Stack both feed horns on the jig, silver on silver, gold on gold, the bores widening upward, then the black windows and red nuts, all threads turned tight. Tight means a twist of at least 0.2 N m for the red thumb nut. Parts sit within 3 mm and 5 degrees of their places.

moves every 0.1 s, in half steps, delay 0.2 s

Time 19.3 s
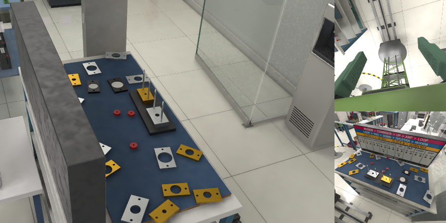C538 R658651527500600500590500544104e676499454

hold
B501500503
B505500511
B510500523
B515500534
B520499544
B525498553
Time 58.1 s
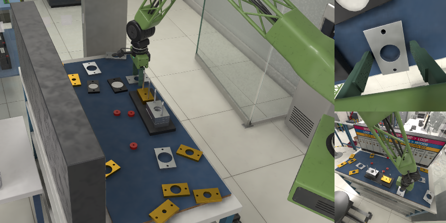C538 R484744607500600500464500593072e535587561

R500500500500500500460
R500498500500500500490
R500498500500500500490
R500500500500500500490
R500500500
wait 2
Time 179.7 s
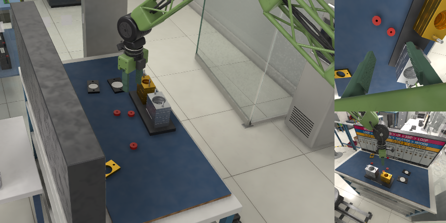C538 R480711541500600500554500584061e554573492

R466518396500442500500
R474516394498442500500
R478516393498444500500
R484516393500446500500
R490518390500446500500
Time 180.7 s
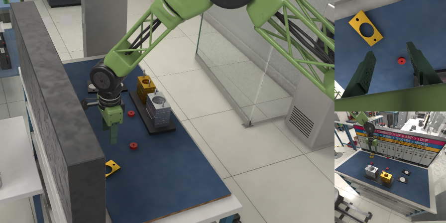C538 R468721483500600501451500587061e538569458

R497556460498468500500
R499544486500480500500
R500520494
hold
hold
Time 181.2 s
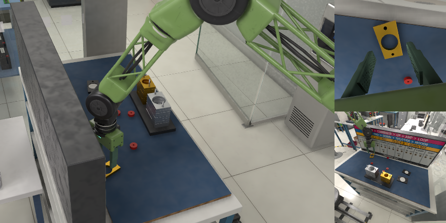C538 R467732470500600500426500568061e532574450

hold
hold
R500522502
R500544502
R500550500
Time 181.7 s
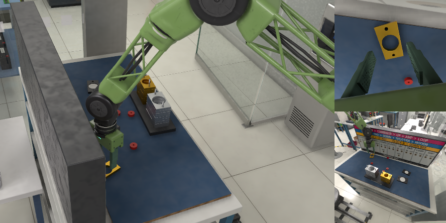C538 R467733469500600500426500568061e532575449

R500538500
R500528500
R498522500
hold
hold
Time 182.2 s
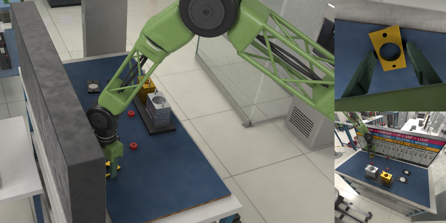C538 R467744469500600500426500568061e528583451

R502500500500500500460
R502502500500500500460
R500500500500500500460
R500500500500500500460
R500500500500500500490
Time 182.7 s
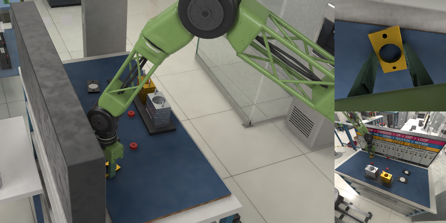C538 R467744469500600500426500568048e527583451

R500500500500500500490
R500500500500500500490
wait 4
R500474500
R500444502500502500500
R501418510500506500500
R500410524500512500500
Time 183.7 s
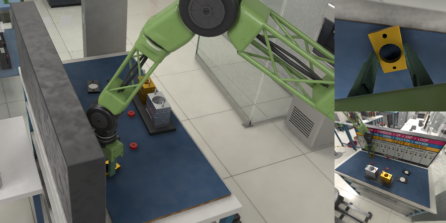C538 R467743469500600500426500568047e528582451

R502422550500526500500
R504440576498540500500
R503464596498548500500
R506478602500550500500
R504484602502552500500
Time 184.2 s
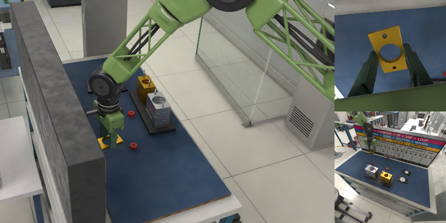C538 R468721483500600500445500583047e537569455

R506484602500552500500
R510484602500552500500
R514484603500554500500
R516484601500554500500
R522482601500554500500
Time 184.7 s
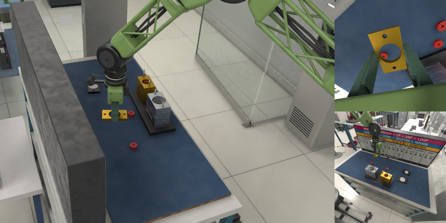C538 R470716511500600500492500600047e543571472

R527480598502554500500
R531480596502554500500
R537484593500552500500
R541482593500552500500
R547482591500554500500
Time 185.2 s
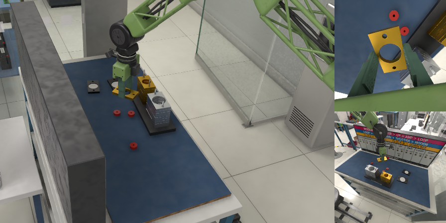C538 R477711538500600500542500591047e550573487

R547482591500554500500
R549484591500554500500
R546488585502552500500
R535502562502548500500
R519518535500540500500
